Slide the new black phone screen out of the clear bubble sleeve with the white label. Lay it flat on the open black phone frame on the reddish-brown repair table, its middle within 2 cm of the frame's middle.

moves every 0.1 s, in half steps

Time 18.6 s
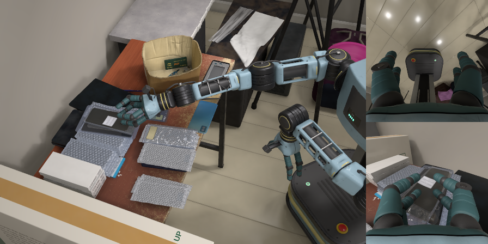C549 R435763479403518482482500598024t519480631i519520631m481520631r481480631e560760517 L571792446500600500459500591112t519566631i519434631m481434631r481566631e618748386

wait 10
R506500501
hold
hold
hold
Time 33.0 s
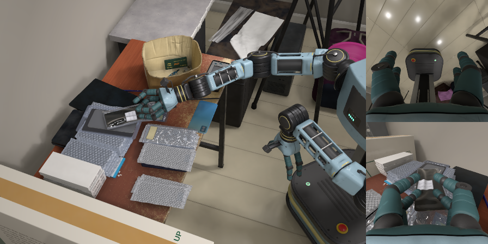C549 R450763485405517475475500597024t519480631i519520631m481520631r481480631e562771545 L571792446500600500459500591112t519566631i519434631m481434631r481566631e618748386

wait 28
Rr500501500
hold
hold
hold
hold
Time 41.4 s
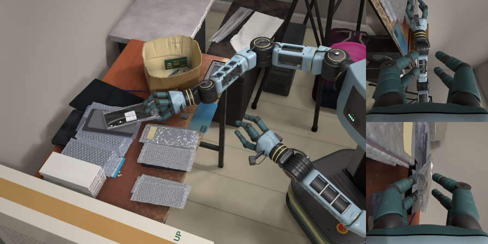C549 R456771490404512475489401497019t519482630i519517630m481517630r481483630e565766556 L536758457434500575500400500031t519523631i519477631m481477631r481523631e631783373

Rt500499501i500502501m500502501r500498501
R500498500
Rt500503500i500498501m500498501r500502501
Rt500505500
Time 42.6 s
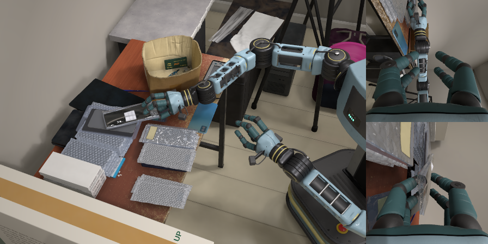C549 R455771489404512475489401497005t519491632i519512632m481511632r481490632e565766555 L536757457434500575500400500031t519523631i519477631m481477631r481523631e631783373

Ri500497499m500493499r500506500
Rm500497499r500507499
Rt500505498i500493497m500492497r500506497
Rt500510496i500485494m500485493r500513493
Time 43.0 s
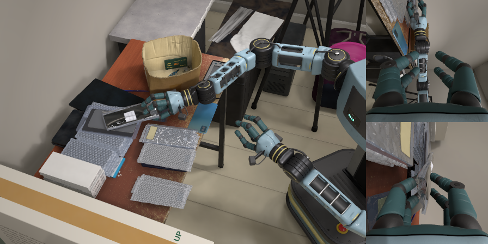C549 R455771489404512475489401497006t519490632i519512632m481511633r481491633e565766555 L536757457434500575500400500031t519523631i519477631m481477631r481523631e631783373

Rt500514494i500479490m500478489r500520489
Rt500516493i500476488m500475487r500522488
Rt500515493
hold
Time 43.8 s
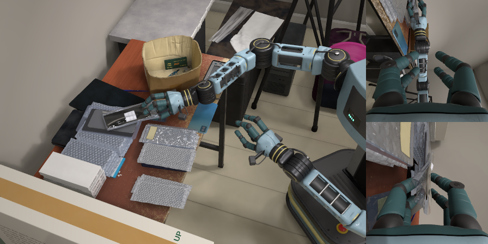C549 R455771489404511475489401497003t519492631i519511632m481510632r481490632e565766555 L536757457434500575500400500031t519523631i519477631m481477631r481523631e631783373

hold
hold
hold
hold
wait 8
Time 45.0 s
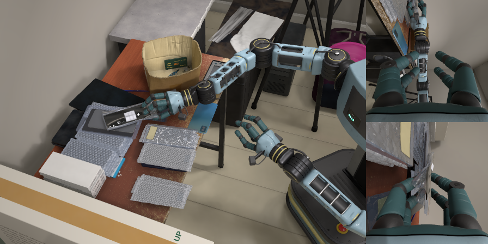C549 R455771489404511475489401497004t519492631i519511632m481510632r481490632e565766555 L536757457434500575500400500031t519523631i519477631m481477631r481523631e631783373

R504490499498502502500
R506484499499500506500
R508478501497500509500
R512476502498500511500
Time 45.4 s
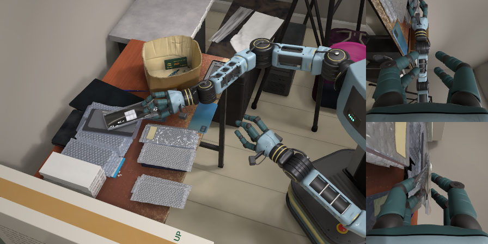C549 R456769489404509475492400498004t519492631i519511632m481510632r481490632e565766555 L536758457434500575500400500031t519523631i519477631m481477631r481523631e631783373

R517476503498500511500
R521476503498500511500
R525474504497498509500
R529476505497498509500
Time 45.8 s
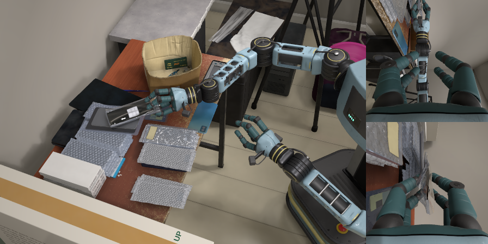C549 R459765490403503475498400499003t519492631i519511632m481510632r481491632e566767558 L536757457434500575500400500031t519523631i519477631m481477631r481523631e631783373

R523482504
hold
hold
hold
hold
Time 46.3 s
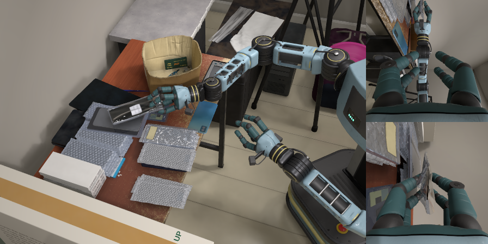C549 R461763490403501474499400500003t519492631i519512633m481510632r481491632e567767560 L536758457434500575500400500031t519523631i519477631m481477631r481523631e631783373

hold
hold
hold
hold
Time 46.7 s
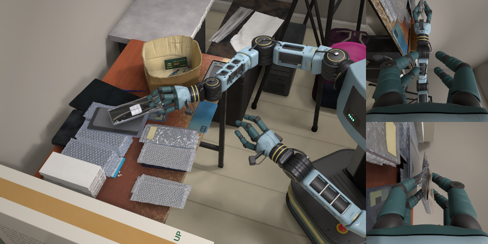C549 R461763490403501474499400500003t519492631i519512633m481510632r481491632e567767560 L536757457434500575500400500031t519523631i519477631m481477631r481523631e631783373

hold
hold
hold
hold
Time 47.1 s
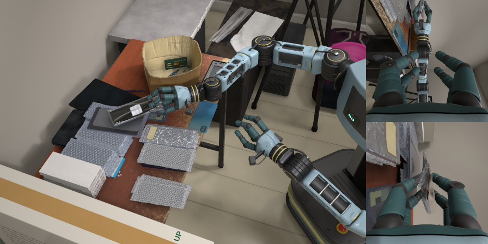C549 R461763490403501474499400500003t519492631i519512633m481510632r481491632e567767560 L536757457434500575500400500031t519523631i519477631m481477631r481523631e631783373

hold
hold
hold
hold
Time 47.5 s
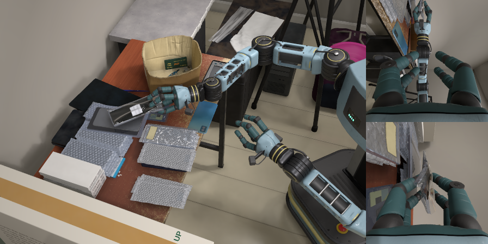C549 R461763490403501474499400500003t519492631i519512633m481510632r481491632e567767560 L536757457434500575500400500031t519523631i519477631m481477631r481523631e631783373

hold
hold
hold
hold
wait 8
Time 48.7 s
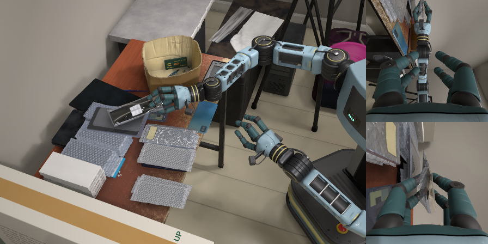C549 R461763490403501474499400500003t519493631i519512633m481510632r481491632e567767560 L536757457434500575500400500031t519523631i519477631m481477631r481523631e631783373

hold
hold
hold
hold
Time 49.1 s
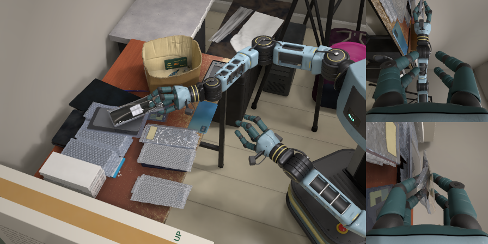C549 R461763490403501474499400500003t519493631i519512633m481510632r481491632e567767560 L536757457434500575500400500031t519523631i519477631m481477631r481523631e631783373

hold
hold
hold
hold
hold
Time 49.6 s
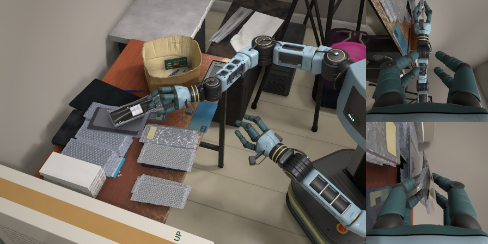C549 R461763490403501474499400500003t519493631i519512633m481510633r481491632e567767560 L536757457434500575500400500031t519523631i519477631m481477631r481523631e631783373

hold
hold
hold
hold
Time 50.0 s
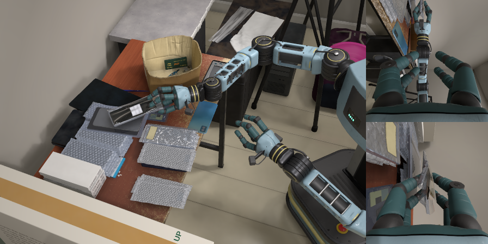C549 R461763490403501474499400500003t519493631i519512633m481510633r481491632e567767560 L536757457434500575500400500031t519523631i519477631m481477631r481523631e631783373

hold
hold
hold
hold
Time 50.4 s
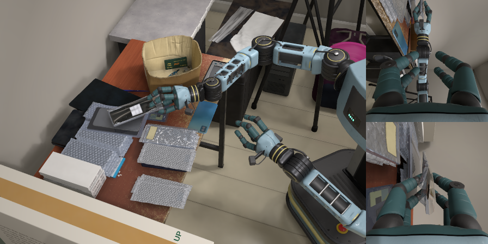C549 R461763490403501474499400500003t519493631i519512633m481511633r481491631e567767560 L536757457434500575500400500031t519523631i519477631m481477631r481523631e631783373

hold
hold
hold
hold
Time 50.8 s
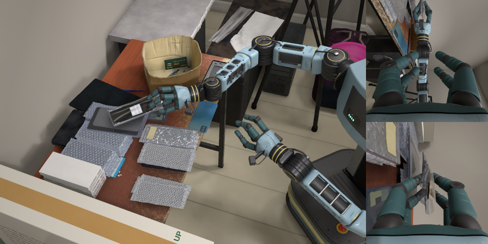C549 R461763490403501474499400500003t519493631i519512633m481511633r481492631e567767560 L536757457434500575500400500031t519523631i519477631m481477631r481523631e631783373

hold
hold
hold
hold
hold
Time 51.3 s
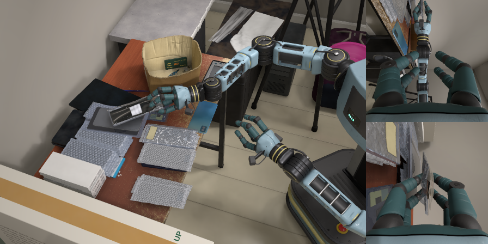C549 R461763490403501474499400500003t519493631i519512633m481511633r481492631e567767560 L536758457434500575500400500031t519523631i519477631m481477631r481523631e631783373

hold
Re501528494
Re502550488
Re503566481
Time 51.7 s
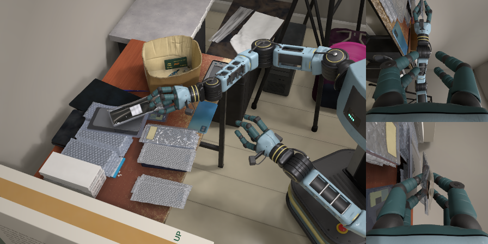C549 R461763490403501474499400500003t519493631i519512633m481511633r481492631e567770559 L536757457434500575500400500031t519523631i519477631m481477631r481523631e631783373

R502498500e506574475
Re507576468
Re508578460
R502498502e511578454
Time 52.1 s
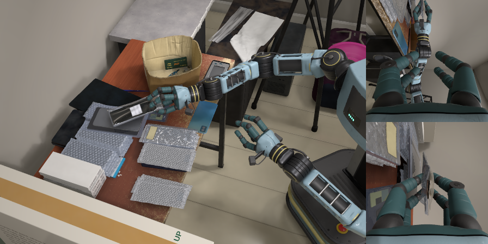C549 R461763490404501474499400500003t519493631i519512633m481511633r481492631e568782555 L536758457434500575500400500031t519523631i519477631m481477631r481523631e631783373

Re513578443
Re515576433
Re518572424
Re519566414
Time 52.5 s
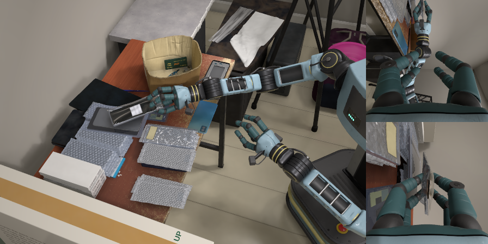C549 R461763490404501474499400500003t519493631i519512633m481511633r481492631e571794546 L536757457434500575500400500031t519523631i519477631m481477631r481523631e631783374

Re519558406
R502498502e522550397
Re523538393
R515490504497502507500e526534413
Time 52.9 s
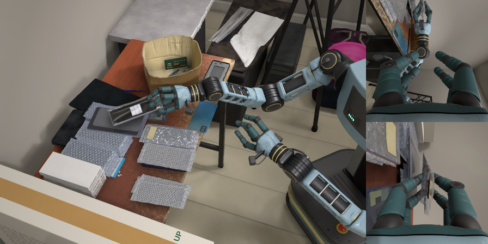C549 R461763491404501474499400500003t519493631i519512633m481511633r481492631e574803530 L536757457434500575500400500031t519523631i519477631m481477631r481523631e631783373

R535480506494502511500e530534447
R555472511490502516500e535536480
R565470514490500516500e536536498 L502498502
R571472515492498513500
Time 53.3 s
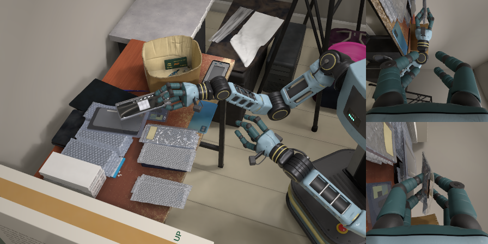C549 R469759492404492474507400505003t519493631i519512633m481511633r481491631e580809524 L536757457434500575501400500031t519523631i519477631m481477631r481523631e631783374

R577476512494496511500
R583478511494494511500
R591480510493492509500
R599484510495488509500
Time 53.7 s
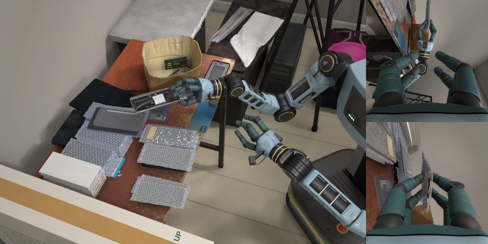C549 R481757494405487472511401508003t519493631i519512633m481511633r481492631e587816527 L536758457434500575501400500031t519523631i519477631m481477631r481523631e631783374

R607488511497484507500
R607492511497476507500
R599496510499468504500
R589498510499464504500
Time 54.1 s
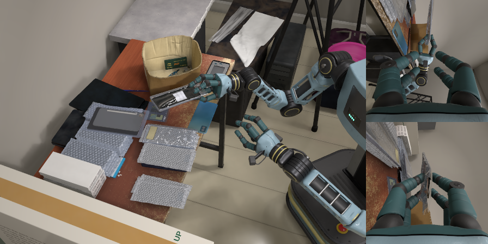C549 R500756497410483460513402511003t519493631i519512633m481511633r481492631e596821538 L536757457434500575501400500031t519523631i519477631m481477631r481523631e631783374

R578498508500460502500
R570498507500458502500
R564498506500458502500
R560500507500458500500e535460604
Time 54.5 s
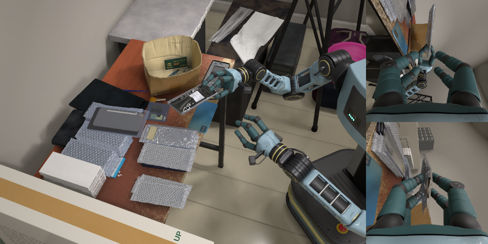C549 R512756499422483440511402514003t519493631i519512633m481511633r481492631e603818556 L536758457434500575501400500031t519523631i519477631m481477631r481523631e631783374

R558500507500458500500e533458594
R554500508500458500500e531460578
R550502508500460500500e525470555
R546502509498460500500e517484528
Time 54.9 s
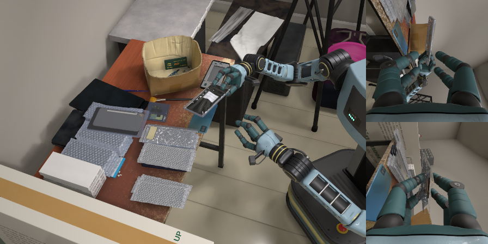C549 R520756500437483424507402516003t519493631i519512633m481511633r481492631e609812570 L536758457434500575501400500031t519523631i519477631m481477631r481523631e631783374

R544502507498460500500e507498505
R542502507498458500500e498506490
R540502508500458500500
R531500505500466500500
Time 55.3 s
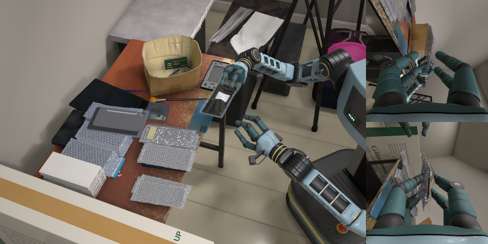C549 R527757502456483412503402518003t519493631i519512633m481511633r481491631e610812570 L536757457434500575500400500031t519523631i519477631m481477631r481523631e631783374

hold
R510498498500490500500
hold
hold
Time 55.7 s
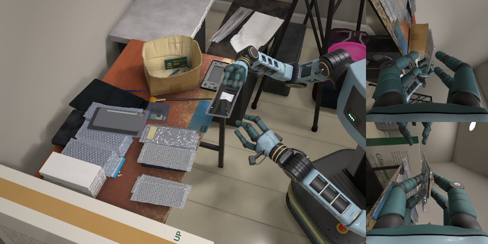C549 R529757502461483409502402518003t519493631i519512633m481511633r481492631e609813569 L536758457434500575500400500031t519523631i519477631m481477631r481523631e631783374

hold
hold
hold
hold
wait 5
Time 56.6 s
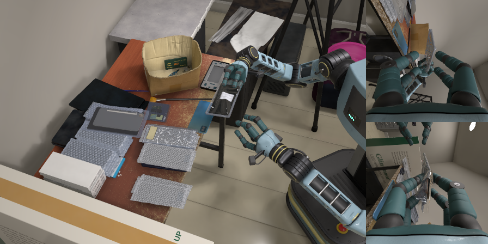C549 R529757502462483409502402518003t518493631i519512633m481511633r481492631e609812569 L536758457434500575500400500031t519523631i519477631m481477631r481523631e631783374

hold
hold
hold
hold
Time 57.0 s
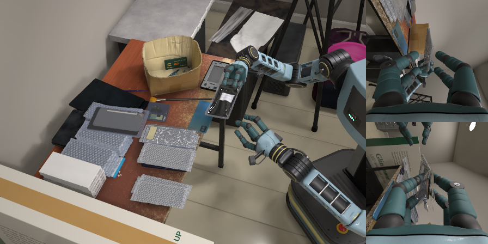C549 R529757502462483409502402518003t519493631i519512633m481511633r481492631e609812569 L536758457434500575500400500031t519523631i519477631m481477631r481523631e631783374

hold
hold
hold
hold
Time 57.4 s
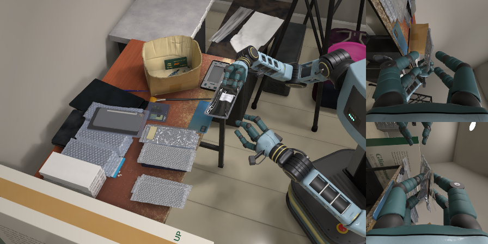C549 R529757502462483409502402518003t519493631i519512633m481511633r481492631e609812569 L536758457434500575500400500031t519523631i519477631m481477631r481523631e631783374

hold
hold
hold
hold
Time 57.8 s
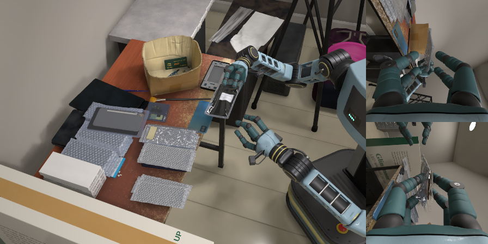C549 R529757502462483409502402518003t519493631i519512633m481511633r481492631e609812569 L536758457434500575500400500031t519523631i519477631m481477631r481523631e631783374

hold
hold
hold
hold
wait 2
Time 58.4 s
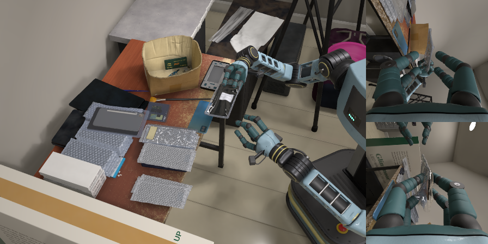C549 R529757502462483409502402518003t519493631i519512633m481511633r481492631e609812569 L536758457434500575500400500031t519523631i519477631m481477631r481523631e631783374

hold
hold
hold
hold
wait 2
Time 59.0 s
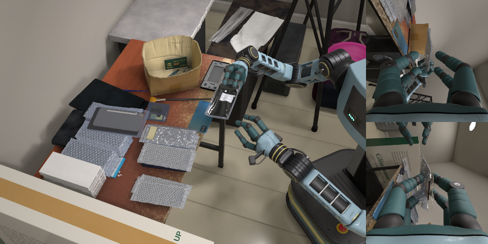C549 R529757502462483409502402518003t519493631i519512633m481511633r481492631e609812569 L536758457434500575500400500031t519523631i519477631m481477631r481523631e631783374

hold
hold
hold
hold
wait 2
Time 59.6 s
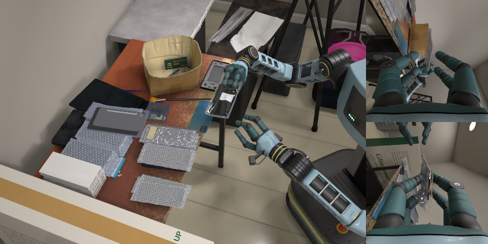C549 R529757502462483409502402518003t519493631i519512633m481511633r481492631e609812569 L536758457434500575500400500031t519523631i519477631m481477631r481523631e631783374

hold
hold
hold
hold
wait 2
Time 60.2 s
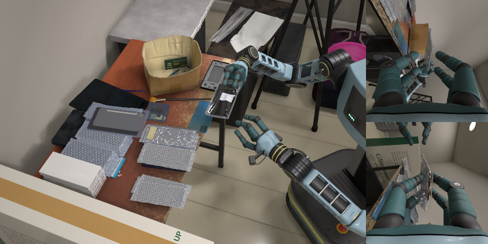C549 R529757502462483409502402518003t519493631i519512633m481511633r481492631e609812569 L536758457434500575500400500031t519523631i519477631m481477631r481523631e631783374

hold
L505486505495498495500
L506476509490496489500e488448490
L504466514486496486500e483436493
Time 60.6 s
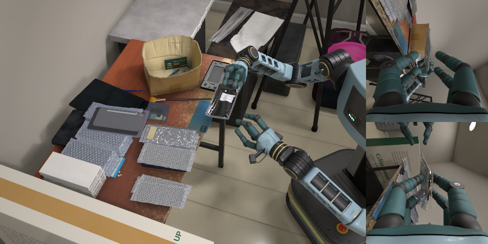C549 R529757502462483409502402518003t519493631i519512633m481511633r481492631e609812569 L536757458434501575499400501031t519523631i519477631m481477631r481523631e630780373

L503468516486494486500e480436499
L496478523
L491488530493496495500
L479500536
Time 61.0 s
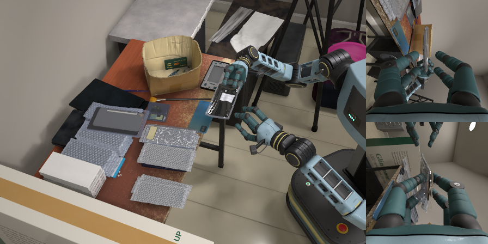C549 R529757502461483409502402518003t519493631i519512633m481511633r481492631e609813569 L535752462432512573492401508031t519523631i519477631m481477631r481523631e627771374

L470502537
L462506541
L457508545t500499500
L451508550t500496499i500505499m500505499r500495499
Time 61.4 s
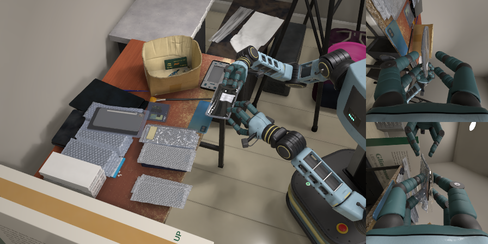C549 R529757502461483409502402518003t519493631i519512633m481511633r481492631e609812569 L529753468432513572491401509030t519523631i519477631m481477631r481523631e621770380

L451508550t500497500i500503500m500503500r500497500
L457506545t500497499i500505499m500505499r500495499
L467506536t500501500i500499500m500499500r500501500
L481502523t500497499i500504499m500504499r500496499
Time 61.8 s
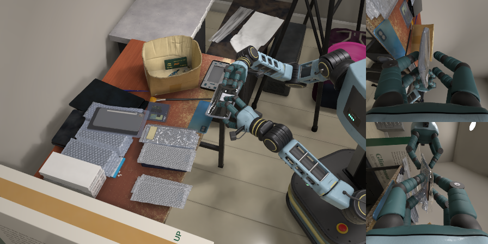C549 R529757502461483409502402518003t519493631i519512633m481511633r481492631e609812569 L521755476432513573491401509023t519520631i519481630m481481630r481519630e615770390

L491500509t500500501i500499501m500499501r500501501
hold
Lt500496501i500503501m500503501r500497501
Lt500495500
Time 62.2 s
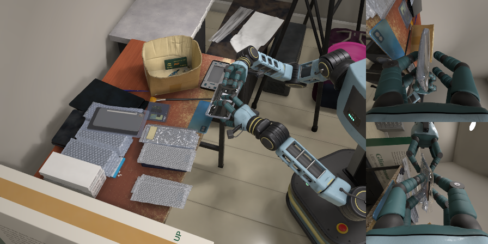C549 R529757502461483409502402518003t519493631i519512633m481511633r481492631e609812569 L520755478432513572491401509022t519519631i519481631m481481631r481519631e614769391

Lt500494500i500505500m500505500r500495500
Lt500494500i500505500m500505500r500495500
Lt500494500i500505500m500505500r500495500
Lt500494500i500505500m500505500r500495500
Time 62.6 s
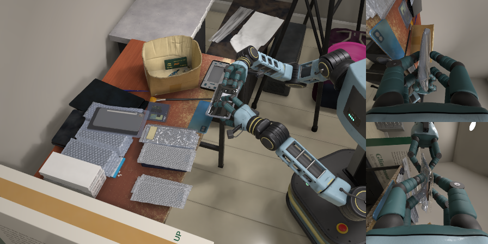C549 R529757502462483409502402518003t519493631i519512633m481511633r481492631e609812569 L520755478432513572491401509010t519512631i519486631m481486631r481514631e614769391

Lt500494500i500505500m500505500r500495500
Lt500494500i500505500m500505500r500495500
Lt500493499i500506499m500506499r500495500
Lt500497499i500508499m500508499r500495500
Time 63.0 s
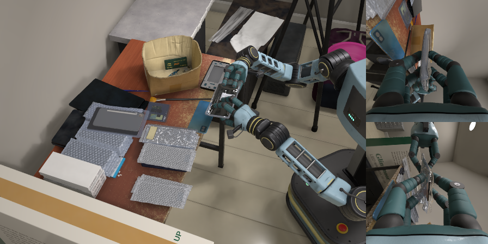C549 R529757502461483409502402518003t519493631i519512633m481511633r481492631e609812569 L520755478432513572491401509004t519508633i519488633m481488633r481509632e614769391

Lt500498498i500504498m500503498r500494499
Lm500503498r500493499
Lt500492497i500509496m500508496r500493497
Lt500489496i500514494m500514494r500489494
Lt500487495i500519492m500519493r500484492
